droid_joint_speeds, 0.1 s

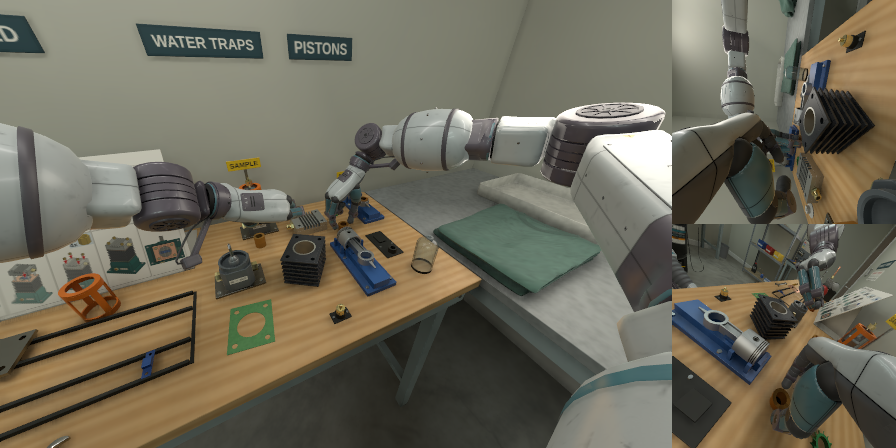R joints -34 116 63 85 136 -71 -79, 739 -412 30, 0 0 -100, 4 100 0, 21, tips 22 29 153, 23 87 155, 8 54 93. L joints 151 24 -118 109 58 -3 -7, 729 -207 121, 64 -42 -64, 43 89 -15, 12, tips 24 -36 133, 26 -81 135, 9 -54 93. Torso joints 268. Base. Camera 254 -51 416, 69 -48 -55, -57 -82 0

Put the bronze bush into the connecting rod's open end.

[0.00, 0.00, 0.00, 0.00, 0.00, 0.00, 0.00, 0.86, 0.000, 0.012, 0.000, 0.000, 0.000, 0.000, 0.000, 0.000, 0.000, 0.00, 0.00, 0.00, 0.00, 0.00, 0.00, 0.00, 0.90, 0.000, 0.000, 0.000, 0.000, 0.000, 0.000, 0.000, 0.000, 0.000, 0.000, 0.000, 0.000, 0.00]
